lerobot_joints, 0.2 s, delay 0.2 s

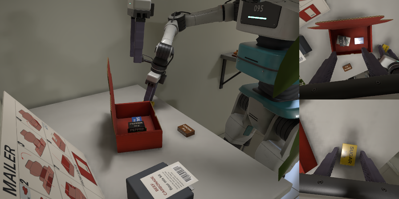R joints 80 25 -101 86 -116 77 -80, 543 -144 819, 25 -16 -96, -53 -85 0, 59. L joints 107 1 -96 36 -79 96 -145, 623 67 1095, 10 0 -100, 0 -100 0, 68. Torso joints 383. Base. Camera 725 725 1256, -19 -88 -43, -97 22 -2
{"right_j1.pos": 79.6, "right_j2.pos": 24.6, "right_j3.pos": -101.1, "right_j4.pos": 86.4, "right_j5.pos": -116.4, "right_j6.pos": 76.8, "right_j7.pos": -79.7, "right_grip.pos": 46, "left_j1.pos": 106.8, "left_j2.pos": 0.5, "left_j3.pos": -96.1, "left_j4.pos": 36.2, "left_j5.pos": -78.6, "left_j6.pos": 95.5, "left_j7.pos": -144.7, "left_grip.pos": 53, "t1.pos": 383.2, "forward.pos": 0.0, "left.pos": 0.0, "turn_left.pos": 0.0}

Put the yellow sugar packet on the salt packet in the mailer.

{"right_j1.pos": 79.4, "right_j2.pos": 24.5, "right_j3.pos": -101.2, "right_j4.pos": 86.0, "right_j5.pos": -116.5, "right_j6.pos": 76.5, "right_j7.pos": -79.9, "right_grip.pos": 41, "left_j1.pos": 106.8, "left_j2.pos": 0.6, "left_j3.pos": -96.1, "left_j4.pos": 36.2, "left_j5.pos": -78.6, "left_j6.pos": 95.5, "left_j7.pos": -144.7, "left_grip.pos": 53, "t1.pos": 383.2, "forward.pos": 0.0, "left.pos": -0.1, "turn_left.pos": 0.0}
